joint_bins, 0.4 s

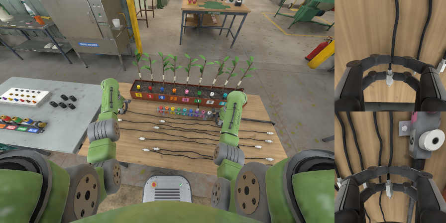R joints 22 -2 55 53 50 -134 36, 502 -367 828, 0 1 -100, 99 -15 0, 0, tips 19 -8 131, 18 5 132, -18 10 128, -18 -14 130. L joints 15 18 56 19 37 -113 15, 597 332 831, 0 0 -100, -99 13 0, 0, tips 17 8 129, 18 -5 129, -18 -13 128, -18 11 127. Torso joints 690. Base. Head 0 55. Camera 107 0 1525, 57 0 -82, 0 -100 0

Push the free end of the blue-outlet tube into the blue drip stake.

130 91 164 159 161 92 162 0 128 129 127 128 127 127 128 127 127 128 129 127 140 41 212 156 152 90 141 1 128 128 128 128 128 128 128 128 128 128 128 128 129 128 128 128 128 128
